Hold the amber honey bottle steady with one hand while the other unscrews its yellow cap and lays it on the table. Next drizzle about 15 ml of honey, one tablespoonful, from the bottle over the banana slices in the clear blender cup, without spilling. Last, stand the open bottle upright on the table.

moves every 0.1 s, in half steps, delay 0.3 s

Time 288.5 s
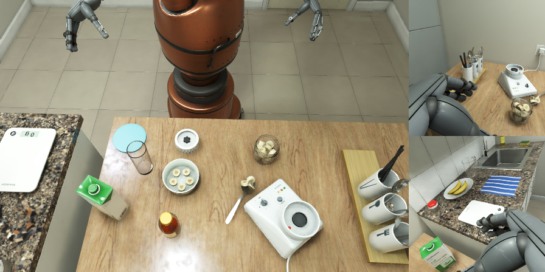C560 R426614388526556421404525487081t513490603i518589604m503590605r489590602e461530479 L578645437446566448433504574080t513510603i518411604m503411605r489410602e581551516

hold
R500504500 L500504500
R500514500e500516500 L500514500e500516500
R500530500e502532502 L500528500e498530502
R500542500e500542500 L498542500e500542500
R500550500e493542493 L498550500e503548493
R500550500e493542493 L500550500e505548493
R500544500e498540498 L500544500e502542498
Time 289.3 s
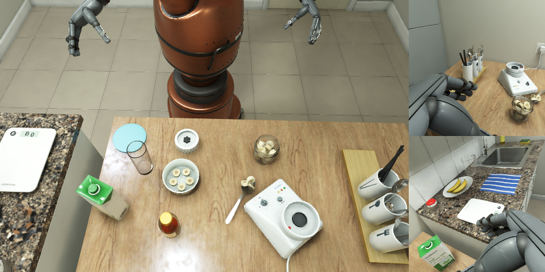C560 R426619388526556421404525487081t513490603i518589604m503590605r489590602e460533479 L578650437446566448433504574080t513510603i518411604m503411605r489410602e582554516

R500540502e500540502 L500540500e500540500
R498538502e502540502 L500538502e498540502
R498538500e502542502 L500540500e498540500
R500540500e502542502 L500540500e498542500
R500542500e500542500 L500542500e500542500
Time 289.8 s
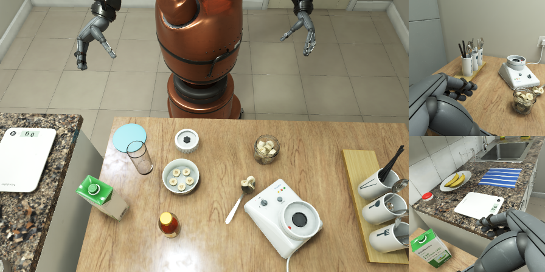C560 R426632388526556421404525487081t513490603i518589604m503590605r489590602e459545478 L578663437446566448433504574080t513510603i518411604m503411605r489410602e582566515

R500540500e500542500 L500540500e500542502
R500532500e505542507 L500532500e497536507
R500518500e510532510 L500518500e494524509
hold
hold
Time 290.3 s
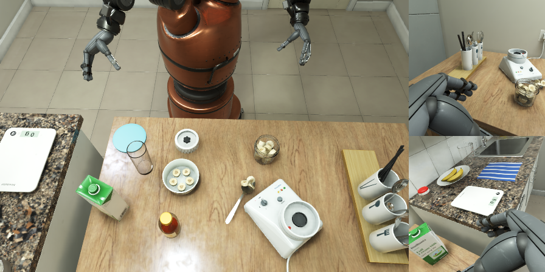C560 R426643388526556421404525487081t513490603i518589604m503590605r489590602e460556478 L578674437446566448433504574080t513510603i518411604m503411605r489410602e582578515

hold
hold
hold
R502484487498500500500
R505464469496498503500
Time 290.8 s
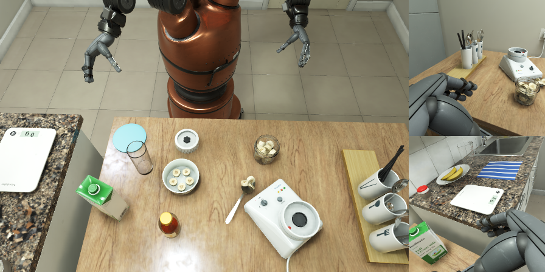C560 R426644388526556421404525487081t513490603i518589604m503590605r489590602e461560479 L578675437446566448433504574080t513510603i518411604m503411605r489410602e581581516

R507446450495498505500
R509434435493498505500
R514436422493498505500
R523448413491496506500
R532470405491496508500
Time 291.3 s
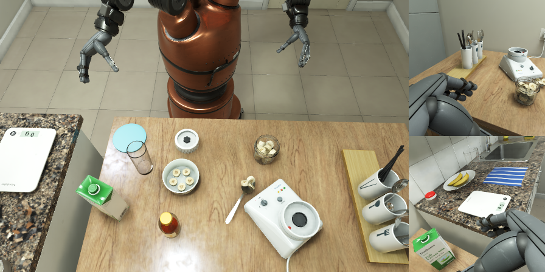C560 R427635380525555420404523485081t513490603i518589604m503590605r489590602e464560478 L578675437446566448433504574080t513510603i518411604m503411605r489410602e581581516

R538490404491496508500
R539514414491498506500
R541530425491498506500e476516433
R536532441491496504500e426516452
R522522466494498503500e380516477
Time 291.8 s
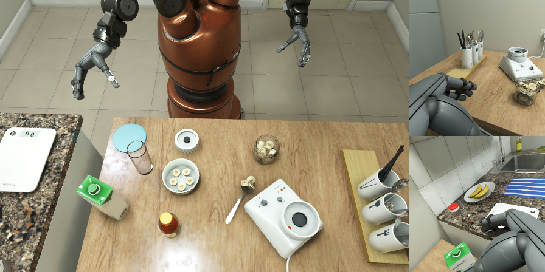C560 R435626356524550417403515481081t513490603i518589604m503590605r489590602e472562463 L578675437446566448433504574080t513510603i518411604m503411605r489410602e581581516

R513510479494500501500e340532490
R513516483498500500500e334554481
R513526483500498502500e383558468
R515526481e433548465
R516524479498500502500
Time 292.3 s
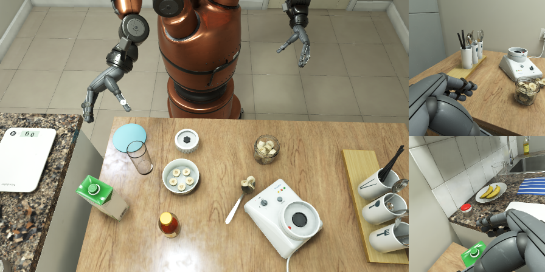C560 R441632344523545414403511479081t513490603i518589604m503590605r489590602e448567453 L578675437446566448433504574080t513510603i518411604m503411605r489410602e581581516

R525542469494500503500 L500500502
R535568455494498503500
R542584450494498503500
R546588453495498505500e486604411
R546588461495498505500e498602421
